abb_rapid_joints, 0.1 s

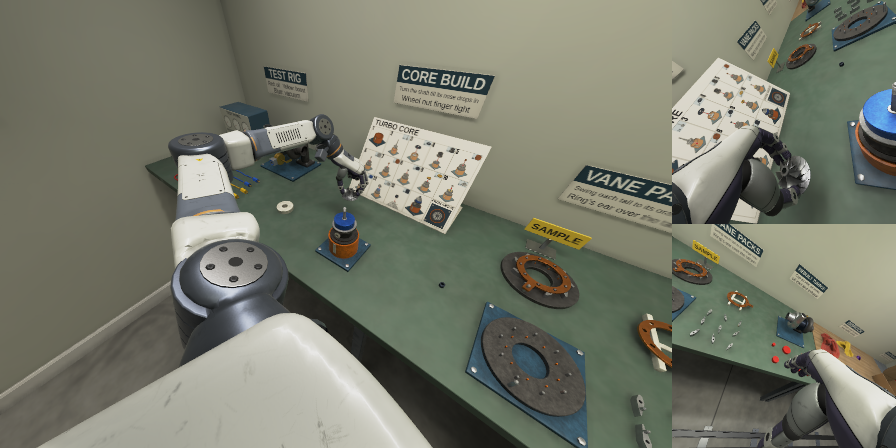R joints -43 72 88 114 90 -98 7, 343 -523 1175, 0 0 -100, 100 0 0, 96, tips 15 -12 123, 21 106 124, 4 106 125, -13 107 122, -28 104 102. L joints 72 89 -76 78 120 -62 -56, 483 572 981, 0 1 -100, -81 59 0, 37, tips 15 -20 124, 24 -71 125, 6 -71 125, -10 -40 58, -21 -40 53. Torso joints 705. Base. Head 57 43. Camera 95 69 1422, 40 61 -69, 84 -54 0
T_ROB_R: MoveAbsJ [-42.7,72.2,87.9,114.4,90.3,-98.3,6.7], vmax, fine, tool0;
T_ROB_R: g_MoveTo 96.0;
T_ROB_R: Set_thumb [14.9,-12.0,123.1];
T_ROB_R: Set_index [21.1,105.6,124.2];
T_ROB_R: Set_middle [3.9,106.3,125.3];
T_ROB_R: Set_ring [-12.6,106.7,121.6];
T_ROB_R: Set_little [-28.1,104.4,102.2];
T_ROB_L: MoveAbsJ [71.8,88.7,-76.3,77.9,120.3,-61.6,-56.2], vmax, fine, tool0;
T_ROB_L: g_MoveTo 36.5;
T_ROB_L: Set_thumb [15.3,-19.6,124.2];
T_ROB_L: Set_index [23.5,-71.5,125.5];
T_ROB_L: Set_middle [6.3,-70.8,125.1];
T_ROB_L: Set_ring [-9.7,-40.0,58.3];
T_ROB_L: Set_little [-21.3,-40.1,52.7];
Set_torso [705.1];
Set_base [0.0,0.0,0.0];
Set_head [57.0,43.3];

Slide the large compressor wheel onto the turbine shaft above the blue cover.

T_ROB_L: MoveAbsJ [74.0,93.6,-72.9,87.1,117.5,-64.6,-48.7], vmax, fine, tool0;
T_ROB_L: g_MoveTo 21.7;
T_ROB_L: Set_thumb [16.1,-30.5,122.2];
T_ROB_L: Set_index [22.9,-66.1,124.5];
T_ROB_L: Set_middle [6.3,-64.1,123.1];
T_ROB_L: Set_ring [-9.8,-40.9,56.6];
T_ROB_L: Set_little [-21.2,-40.8,51.8];
Set_base [0.0,-0.1,0.0];
Set_head [56.9,43.3];
